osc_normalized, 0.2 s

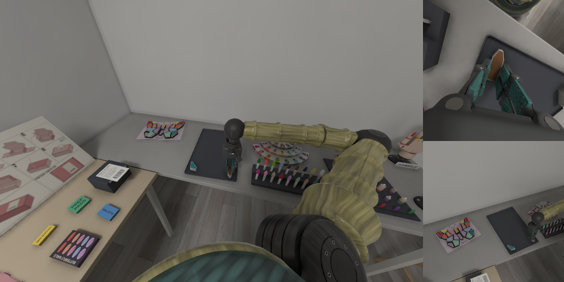R 435 -427 836, 0 0 -100, 66 75 0, 21. Base. Head -39 39. Camera 117 -54 1389, 61 -49 -62, -62 -78 0

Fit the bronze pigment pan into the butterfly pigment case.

[0.002, 0.003, 0.048, 0.000, 0.000, 0.000, 0.76, 0.000, 0.000, 0.000, 0.000, 0.000]
